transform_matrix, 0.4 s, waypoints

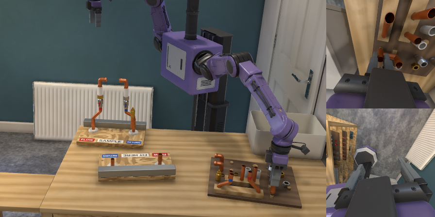R 421 -408 423, 0 0 -100, 0 -100 0, 94. L 165 825 84, 3 3 -100, -60 -80 -4, 18. Base. Camera 1100 1671 878, -44 -80 -41, -89 46 4
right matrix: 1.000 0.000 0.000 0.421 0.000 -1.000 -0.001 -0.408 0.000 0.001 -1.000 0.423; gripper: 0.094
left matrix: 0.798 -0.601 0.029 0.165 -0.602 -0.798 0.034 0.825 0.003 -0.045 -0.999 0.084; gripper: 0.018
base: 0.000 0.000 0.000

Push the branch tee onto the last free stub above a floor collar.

right matrix: 1.000 0.000 0.000 0.420 0.000 -1.000 0.001 -0.410 0.000 -0.001 -1.000 0.422
left matrix: 0.802 -0.597 0.022 0.213 -0.597 -0.802 0.031 0.789 -0.001 -0.038 -0.999 0.184; gripper: 0.000
base: 0.000 0.000 -0.001
